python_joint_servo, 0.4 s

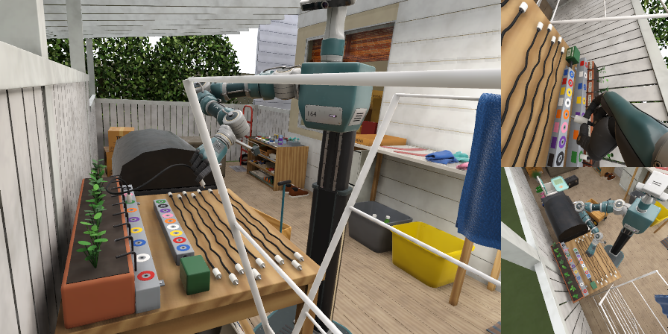R joints 68 65 -98 135 11 -70 43, 462 -195 142, 34 -44 -83, 82 56 4, 0, tips 18 38 105, 19 61 107, 7 45 62, -10 43 56, -22 42 51. Torso joints 811. Base. Camera 1053 484 421, -76 -61 -25, -64 77 6
arm.servo_j([1.182, 1.143, -1.705, 2.353, 0.196, -1.219, 0.753])
arm.gripper.move(0.000)
arm.move_thumb(0.018, 0.038, 0.105)
arm.move_index(0.019, 0.061, 0.107)
arm.move_middle(0.007, 0.045, 0.062)
arm.move_ring(-0.010, 0.043, 0.056)
arm.move_little(-0.022, 0.042, 0.051)
torso.move(0.811)
base.move(0.000, 0.000, 0.000)

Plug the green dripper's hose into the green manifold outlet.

arm.servo_j([1.112, 1.305, -1.759, 2.362, -0.119, -1.197, 0.649])
arm.move_thumb(0.019, 0.048, 0.099)
arm.move_index(0.020, 0.049, 0.101)
arm.move_little(-0.021, 0.041, 0.052)
